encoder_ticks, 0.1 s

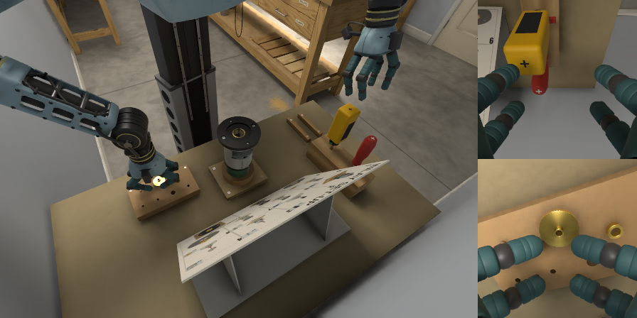R joints 35 86 -93 125 45 -49 -4, 234 -338 864, 0 0 -100, 49 87 0, 18, tips 19 -17 109, 19 17 109, -19 17 109, -19 -18 109. L joints 79 50 -85 115 68 -80 -35, 487 149 1095, 30 -6 -95, 20 98 0, 61, tips 18 38 131, 19 -39 131, -19 -38 131, -19 39 131. Torso joints 854. Base. Camera 631 -408 1442, -43 42 -80, 67 74 2
2447,3022,992,3465,2560,1494,2007,18,19,-17,109,19,17,109,-19,17,109,-19,-18,109,2950,2615,1084,3360,2823,1140,1645,61,18,38,131,19,-39,131,-19,-38,131,-19,39,131,854,0,0,2048

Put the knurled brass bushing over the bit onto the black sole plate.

2445,3016,991,3459,2558,1496,2009,18,19,-17,109,19,17,109,-19,17,109,-19,-17,109,2950,2615,1084,3360,2823,1140,1645,60,18,38,131,19,-39,131,-19,-39,131,-19,38,131,854,0,0,2048
